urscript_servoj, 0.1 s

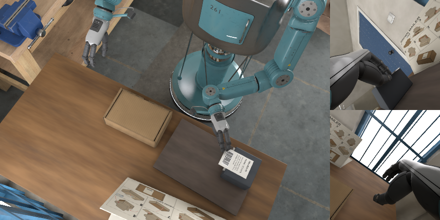R joints 100 83 -94 129 40 -50 69, 521 -324 302, 34 10 -93, 94 -4 34, 53, tips 15 13 124, 21 81 125, 4 81 125. L joints 26 11 -55 80 -74 -92 99, 537 212 94, 63 57 -53, -39 -35 -85, 0, tips 16 -41 124, 21 -51 125, 5 -55 124. Torso joints 263. Base. Camera 948 128 1252, -35 -15 -92, -46 89 3
servoj([1.7441, 1.4499, -1.6358, 2.2601, 0.6996, -0.8699, 1.2068]) # right
rq_move(114) # right
set_thumb([0.015, 0.013, 0.124]) # right
set_index([0.021, 0.081, 0.125]) # right
set_middle([0.004, 0.081, 0.125]) # right
servoj([0.4560, 0.1971, -0.9578, 1.3910, -1.2982, -1.6143, 1.7246]) # left
rq_move(255) # left
set_thumb([0.016, -0.041, 0.124]) # left
set_index([0.021, -0.051, 0.125]) # left
set_middle([0.005, -0.055, 0.124]) # left
set_torso([0.263])
set_base([0.000, 0.000, 0.0000])

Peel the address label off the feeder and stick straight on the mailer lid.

rq_move(112) # right
set_thumb([0.015, 0.012, 0.124]) # right
set_middle([0.004, 0.080, 0.125]) # right
servoj([0.4560, 0.1963, -0.9576, 1.3906, -1.2977, -1.6146, 1.7249]) # left
rq_move(253) # left
set_thumb([0.014, -0.039, 0.124]) # left
set_index([0.021, -0.052, 0.125]) # left
set_middle([0.005, -0.058, 0.125]) # left
set_base([0.000, 0.000, 0.0002])
